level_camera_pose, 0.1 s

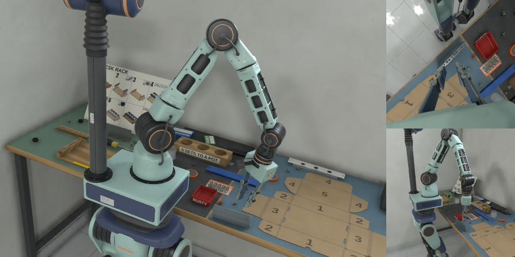R 261 851 1169, -16 98 12, -62 -20 76, 30. Base. Camera 962, 4 45 89, 100 -9 0
R565713542484598512438480576030 B500500500

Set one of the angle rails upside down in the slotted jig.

R565713542474595515424470558030
